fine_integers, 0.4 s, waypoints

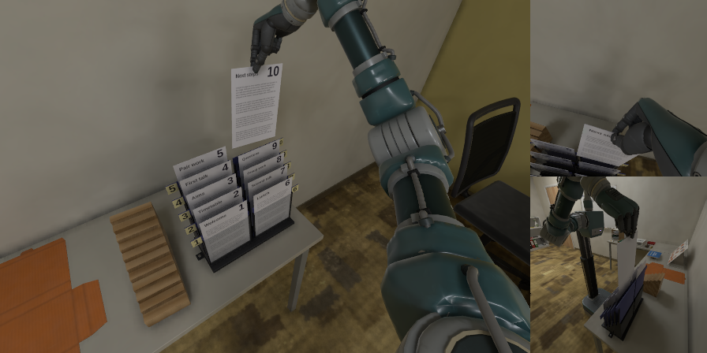R 658 -342 558, 7 36 -93, 99 -10 3, 0, tips 15 40 124, 17 51 126, 7 45 63, -10 43 56, -22 42 51. Base. Camera 125 -48 770, 62 -37 -69, -52 -86 0
65781,-34153,55792,-21352,-19375,-4361,0,1486,4030,12419,1664,5101,12551,676,4453,6269,-1046,4262,5580,-2195,4156,5123,0,0,0

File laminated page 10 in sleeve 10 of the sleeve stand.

65794,-34275,52493,-21149,-19689,-4655,0,1786,5230,12019,1852,3926,12175,675,4403,6334,-1021,4254,5578,-2119,4066,5202,-2,15,-1
